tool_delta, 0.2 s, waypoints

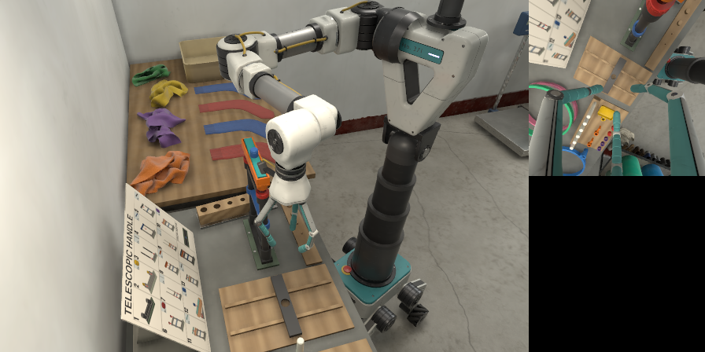R 47 670 556, 1 100 0, 97 -1 24, 62, tips 0 -37 200, 32 18 199, -32 18 199. Base. Camera 951, -1 65 76, 100 2 0

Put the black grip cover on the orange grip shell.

R488501558501499499499t500500500i500500500m500500500 B500500500
